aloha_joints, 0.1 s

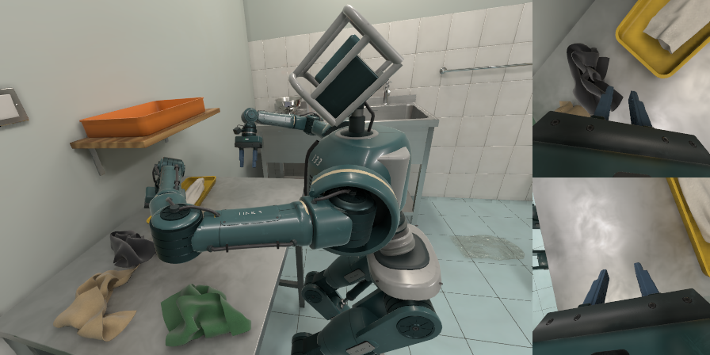R joints 85 66 -70 99 112 -91 -54, 448 -275 936, 1 43 -90, 100 0 1, 46. L joints 96 27 -91 84 72 -75 5, 614 110 904, 48 -3 -88, -71 -60 -37, 28. Torso joints 271. Base. Camera 64 645 1330, 29 -86 -42, -96 -27 -10
[1.673, 0.479, -1.593, 1.463, 1.252, -1.312, 0.095, 0.26, 1.491, 1.152, -1.223, 1.732, 1.949, -1.585, -0.938, 0.42, 0.271, 0.000, 0.000, 0.000]

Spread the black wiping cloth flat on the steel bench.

[1.666, 0.466, -1.610, 1.443, 1.225, -1.279, 0.249, 0.26, 1.491, 1.152, -1.223, 1.732, 1.949, -1.585, -0.938, 0.42, 0.271, 0.000, 0.000, 0.000]
